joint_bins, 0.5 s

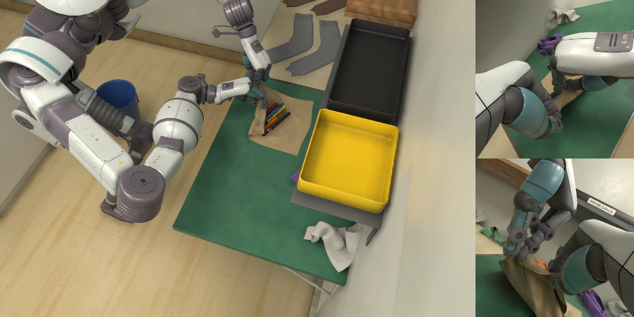R joints 119 30 -103 130 -9 -83 98, 694 108 884, 68 23 -69, 66 21 72, 0, tips 21 52 153, 33 64 155, 6 60 154. L joints 133 66 -94 128 72 -59 38, 652 178 901, 0 -1 -100, -86 51 -1, 0, tips 21 -48 154, 25 -65 155, 9 -55 79. Torso joints 284. Base. Camera 931 -805 1918, -19 53 -83, 95 32 -1

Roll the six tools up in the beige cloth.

130 129 129 126 134 132 126 0 128 128 128 128 128 128 128 128 128 126 129 128 125 127 131 122 0 128 128 128 128 128 128 128 128 128 128 128 128 128
